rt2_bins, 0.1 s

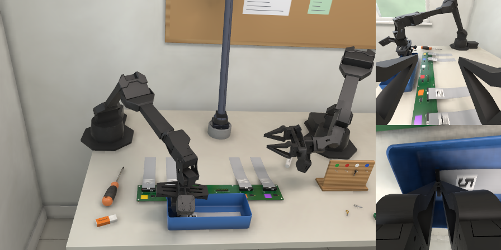R 507 -177 24, 1 -8 -100, -6 99 -8, 5. L 347 108 193, -8 -99 -10, -100 8 -2, 66. Camera 1265 -206 795, -86 5 -51, 2 100 6

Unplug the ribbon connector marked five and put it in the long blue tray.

0 128 128 128 128 128 128 178 128 128 128 128 128 128 0
